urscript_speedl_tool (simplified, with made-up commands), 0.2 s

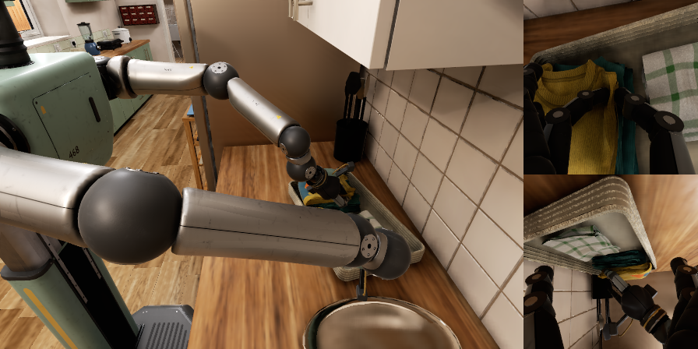R 192 511 460, 8 70 71, -99 0 12, 126, tips 0 -75 145, 23 102 129, 0 74 147, -23 103 129. L 234 542 691, 64 69 35, 11 37 -92, 2, tips 0 12 145, 23 -78 145, 0 -8 145, -23 -87 142. Base. Camera 1524, -2 55 84, 100 4 0

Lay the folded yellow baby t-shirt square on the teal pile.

right: speedl(in_tool([0.000, 0.000, 0.000, 0.00, 0.00, 0.00]), a=5)
right: rq_move(0)
right: set_thumb([0.000, 0.000, 0.000])
right: set_index([0.000, 0.000, 0.000])
right: set_middle([0.000, 0.000, 0.000])
right: set_ring([0.000, 0.000, 0.000])
left: speedl(in_tool([0.010, 0.004, 0.006, 0.02, 0.01, -0.09]), a=5)
left: rq_move(255)
left: set_thumb([0.000, 0.000, 0.000])
left: set_index([0.000, 0.000, 0.000])
left: set_middle([0.000, 0.005, -0.002])
left: set_ring([0.000, 0.000, 0.000])
set_base([0.000, 0.000, 0.00])
